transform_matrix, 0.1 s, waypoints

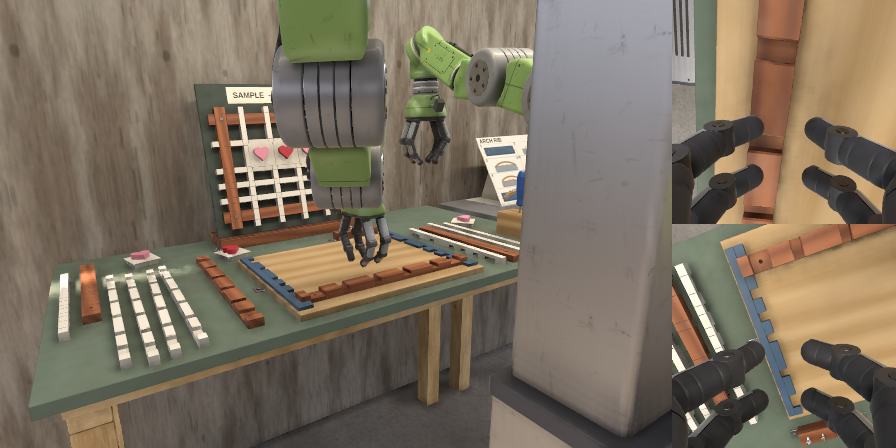R 555 -325 1104, 0 0 -100, 29 96 0, 23, tips 18 -20 146, 18 19 147, -18 19 147, -18 -19 147. L 477 -95 918, 0 0 -100, 99 10 0, 26, tips 18 21 146, 18 -21 146, -18 -22 146, -18 21 146. Base. Camera -275 391 1210, 85 -47 -24, -49 -87 -3
right matrix: -0.958 0.286 -0.003 0.555 0.286 0.958 0.004 -0.325 0.004 0.003 -1.000 1.104; gripper: 0.023; thumb: 0.018 -0.020 0.146; index: 0.018 0.019 0.147; middle: -0.018 0.019 0.147; ring: -0.018 -0.019 0.147
left matrix: -0.104 0.995 0.002 0.477 0.995 0.104 -0.003 -0.095 -0.004 0.002 -1.000 0.918; gripper: 0.026; thumb: 0.018 0.021 0.146; index: 0.018 -0.021 0.146; middle: -0.018 -0.022 0.146; ring: -0.018 0.021 0.146
base: 0.000 0.000 0.000

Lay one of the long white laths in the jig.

right matrix: -0.959 0.282 -0.004 0.555 0.282 0.959 0.003 -0.325 0.004 0.002 -1.000 1.104; gripper: 0.024; thumb: 0.018 -0.020 0.147
left matrix: -0.349 0.937 -0.004 0.500 0.937 0.349 0.003 -0.007 0.004 -0.002 -1.000 0.919; gripper: 0.018; thumb: 0.018 0.016 0.145; index: 0.018 -0.013 0.144; middle: -0.018 -0.015 0.144; ring: -0.018 0.014 0.144
